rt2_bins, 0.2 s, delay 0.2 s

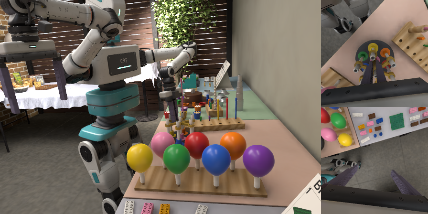R 310 -521 409, 0 0 -100, 0 -100 0, 128. L 344 135 131, 13 -2 -99, 16 99 0, 11. Base. Camera 946 -825 550, -56 78 -29, 82 56 -8

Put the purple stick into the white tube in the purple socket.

0 128 128 128 128 128 128 0 128 128 132 128 128 131 204 128 128 128
